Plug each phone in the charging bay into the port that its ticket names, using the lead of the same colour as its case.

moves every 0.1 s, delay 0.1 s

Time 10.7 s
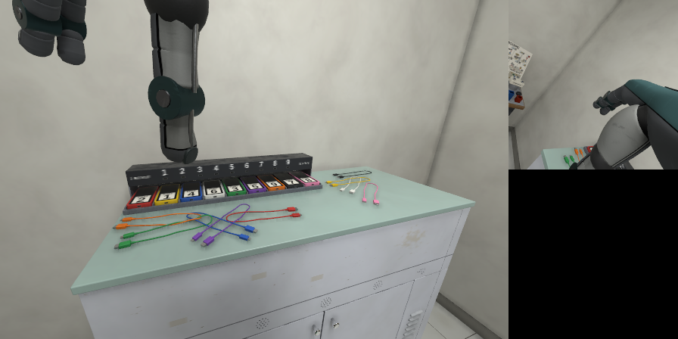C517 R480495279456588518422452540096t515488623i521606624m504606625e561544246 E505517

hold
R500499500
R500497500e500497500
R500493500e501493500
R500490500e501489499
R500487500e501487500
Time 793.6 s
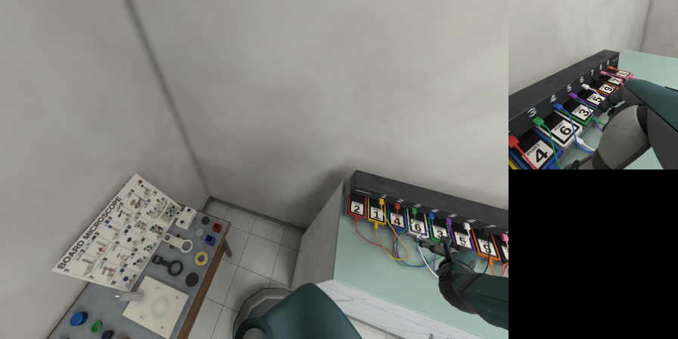C555 R640654287506576564600499491053t516500624i515593625m506544574e577536231 E560555

R495498498500500501500
hold
hold
hold
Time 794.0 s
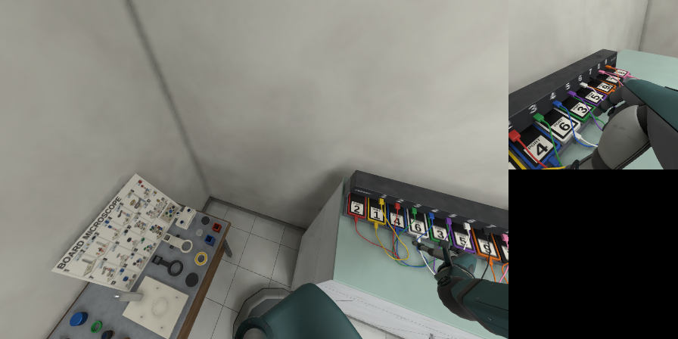C555 R638653286506576564600500491054t515500625i515593625m506544574e576536230 E560555

hold
hold
hold
hold
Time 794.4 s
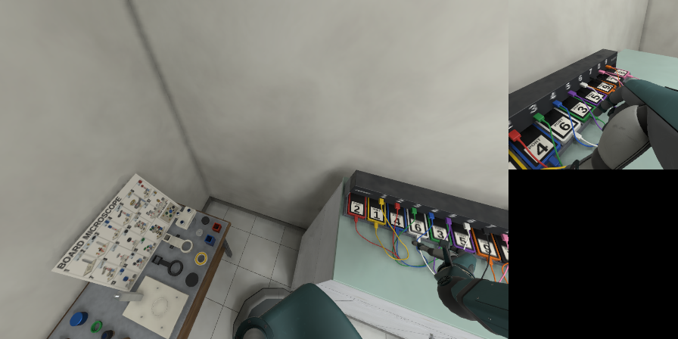C555 R638653286506576564600500491054t515500625i515593625m506544574e576536230 E560555

hold
hold
hold
hold
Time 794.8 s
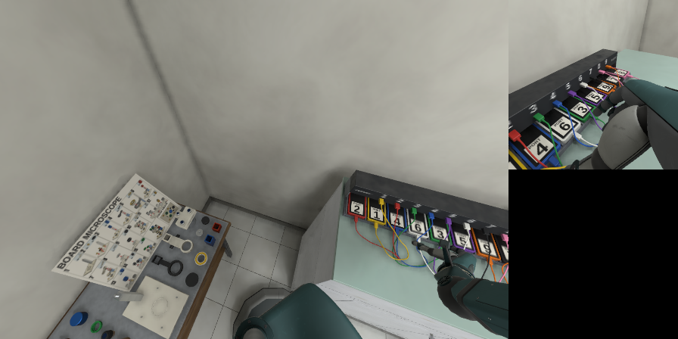C555 R638653286506576564600500491054t515500625i515593625m506544574e576536230 E560555

done
